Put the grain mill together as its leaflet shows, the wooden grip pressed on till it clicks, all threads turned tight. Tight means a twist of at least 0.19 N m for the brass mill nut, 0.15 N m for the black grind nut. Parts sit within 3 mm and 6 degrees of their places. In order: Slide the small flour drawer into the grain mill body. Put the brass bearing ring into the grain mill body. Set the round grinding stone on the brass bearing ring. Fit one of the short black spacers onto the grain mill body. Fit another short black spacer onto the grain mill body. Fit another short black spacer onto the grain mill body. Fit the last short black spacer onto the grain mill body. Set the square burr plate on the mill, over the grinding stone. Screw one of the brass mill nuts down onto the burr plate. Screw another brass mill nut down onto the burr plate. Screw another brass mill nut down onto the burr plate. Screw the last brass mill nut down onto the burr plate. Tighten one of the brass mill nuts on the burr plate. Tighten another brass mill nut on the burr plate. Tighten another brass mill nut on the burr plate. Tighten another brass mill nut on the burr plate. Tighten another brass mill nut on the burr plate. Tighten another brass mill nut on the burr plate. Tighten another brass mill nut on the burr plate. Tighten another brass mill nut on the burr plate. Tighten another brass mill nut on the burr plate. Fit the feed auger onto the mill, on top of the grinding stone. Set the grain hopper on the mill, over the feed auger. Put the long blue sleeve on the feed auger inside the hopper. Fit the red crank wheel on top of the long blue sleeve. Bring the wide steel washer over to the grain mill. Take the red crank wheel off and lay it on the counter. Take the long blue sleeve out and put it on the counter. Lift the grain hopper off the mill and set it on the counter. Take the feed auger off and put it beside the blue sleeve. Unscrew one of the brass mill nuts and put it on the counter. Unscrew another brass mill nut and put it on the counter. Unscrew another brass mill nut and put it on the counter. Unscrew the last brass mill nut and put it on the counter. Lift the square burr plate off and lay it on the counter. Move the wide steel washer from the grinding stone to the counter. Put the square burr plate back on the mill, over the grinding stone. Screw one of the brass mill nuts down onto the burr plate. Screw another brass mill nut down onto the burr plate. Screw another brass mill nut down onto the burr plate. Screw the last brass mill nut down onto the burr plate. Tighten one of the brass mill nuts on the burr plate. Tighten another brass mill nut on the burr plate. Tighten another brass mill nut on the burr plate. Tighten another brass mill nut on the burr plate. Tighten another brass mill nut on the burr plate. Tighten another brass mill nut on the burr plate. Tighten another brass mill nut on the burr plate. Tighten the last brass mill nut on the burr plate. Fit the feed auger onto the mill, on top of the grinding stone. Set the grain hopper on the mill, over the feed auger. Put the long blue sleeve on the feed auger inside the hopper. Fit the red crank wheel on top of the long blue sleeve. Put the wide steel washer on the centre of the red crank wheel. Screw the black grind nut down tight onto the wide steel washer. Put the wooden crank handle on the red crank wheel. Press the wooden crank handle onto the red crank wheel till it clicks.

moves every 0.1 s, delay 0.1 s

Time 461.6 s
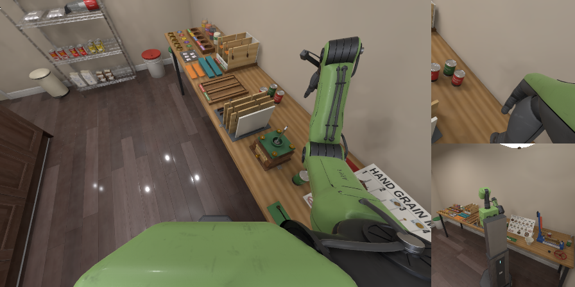C558 R600599375498600503571499570021t516522624i514574627m507543574r490540566e582597298 E500558

hold
R500516494498497497500
R499532487496494495500
R499543481495492493500
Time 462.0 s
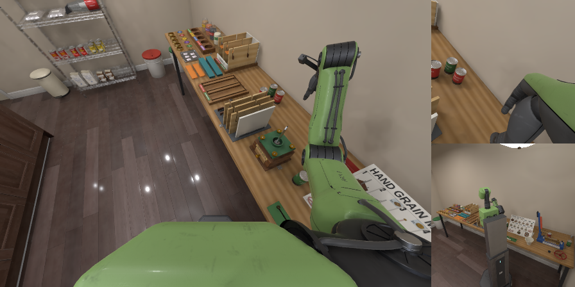C558 R600603373501600501569499573021t516522624i514574627m507543574r490540566e582599297 E500558

R499545478495491492500
R499545474495490492500
R497544472495490492500
R496543470495489492500
